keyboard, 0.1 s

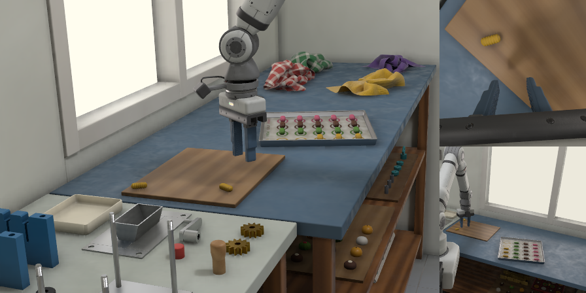R 31 421 1355, 1 100 0, -49 0 87, 41. Base. Camera 490, -1 29 96, 100 5 0

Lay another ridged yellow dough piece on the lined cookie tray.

> a11 f3 s16 q2
